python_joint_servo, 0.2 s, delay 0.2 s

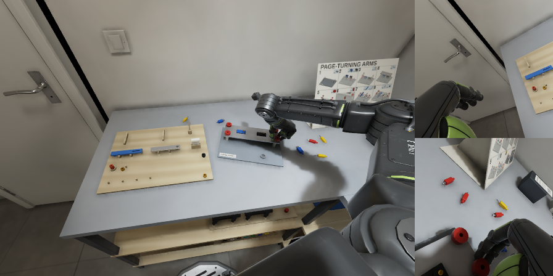R joints 83 67 -100 95 55 -97 127, 438 -498 60, -1 -2 -100, -10 -99 2, 18, tips 15 30 124, 24 62 125, 6 64 126, -10 43 56, -22 42 50. L joints -1 121 34 124 106 -71 50, 378 272 376, 0 0 -100, -100 0 0, 96, tips 15 12 123, 21 -106 124, 4 -106 125, -13 -107 122, -28 -104 102. Torso joints 398. Base. Head -23 46. Camera 96 -32 568, 64 -27 -72, -39 -92 0
right.servo_j([1.454, 1.178, -1.749, 1.663, 0.958, -1.694, 2.214])
right.gripper.move(0.018)
right.move_thumb(0.015, 0.030, 0.124)
right.move_index(0.024, 0.062, 0.125)
right.move_middle(0.006, 0.064, 0.126)
right.move_ring(-0.010, 0.043, 0.056)
right.move_little(-0.022, 0.042, 0.050)
left.servo_j([-0.025, 2.105, 0.600, 2.159, 1.848, -1.234, 0.865])
left.gripper.move(0.096)
left.move_thumb(0.015, 0.012, 0.123)
left.move_index(0.021, -0.106, 0.124)
left.move_middle(0.004, -0.106, 0.125)
left.move_ring(-0.013, -0.107, 0.122)
left.move_little(-0.028, -0.104, 0.102)
torso.move(0.398)
base.move(0.000, 0.000, 0.000)
head.move(-0.400, 0.798)

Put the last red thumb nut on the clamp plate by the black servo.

right.servo_j([1.453, 1.177, -1.749, 1.664, 0.959, -1.693, 2.214])
right.gripper.move(0.017)
right.move_thumb(0.015, 0.029, 0.124)
right.move_index(0.024, 0.064, 0.125)
right.move_middle(0.006, 0.065, 0.126)
right.move_ring(-0.010, 0.042, 0.056)
right.move_little(-0.021, 0.042, 0.050)
